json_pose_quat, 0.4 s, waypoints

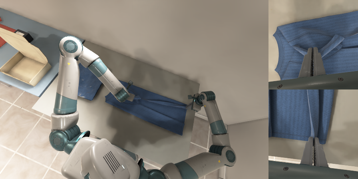R 646 -405 44, 0 0 -100, 100 6 0, 4. L 490 92 108, 40 3 -92, 6 -100 0, 3. Base. Camera 155 -26 983, 42 9 -90, 42 -90 10
{"right": {"position": [0.646, -0.405, 0.044], "rotation": [0.001, 0.684, 0.730, 0.001], "gripper": 0.004}, "left": {"position": [0.490, 0.092, 0.108], "rotation": [0.007, -0.979, -0.030, -0.204], "gripper": 0.003}, "base": [0.000, 0.000, 0.000]}

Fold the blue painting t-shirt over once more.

{"right": {"position": [0.645, -0.404, 0.041], "gripper": 0.001}, "left": {"position": [0.492, 0.095, 0.094], "gripper": 0.000}, "base": [0.000, 0.000, -0.001]}
